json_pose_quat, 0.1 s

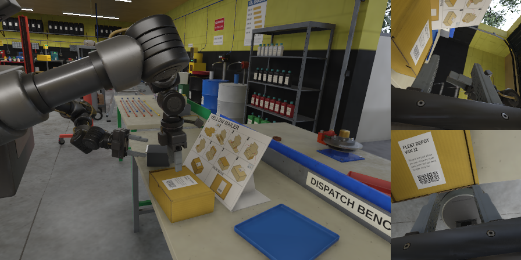R 547 -84 992, 11 5 -99, 0 -100 -5, 50. L 495 118 982, 80 -59 -8, 10 0 99, 50. Base. Camera 269 -794 1327, 42 86 -28, 90 -43 5
{"right": {"position": [0.547, -0.084, 0.992], "rotation": [0.025, -0.998, -0.001, -0.053], "gripper": 0.050}, "left": {"position": [0.495, 0.118, 0.982], "rotation": [0.614, 0.646, 0.351, 0.286], "gripper": 0.050}, "base": [0.000, 0.000, 0.000]}

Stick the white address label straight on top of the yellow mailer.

{"done": true}
